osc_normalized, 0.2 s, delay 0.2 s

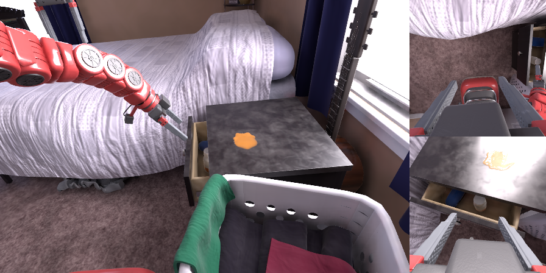R 477 -335 638, 23 -49 -84, -96 -23 -13, 80. L 593 -24 924, 0 0 -100, 0 -100 0, 80. Camera -163 -440 1040, 82 4 -57, -2 -100 -10

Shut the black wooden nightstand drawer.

[-0.011, 0.046, -0.080, -0.013, -0.044, -0.096, -1.00, 0.000, -0.001, 0.000, 0.000, 0.000, 0.000, -1.00]
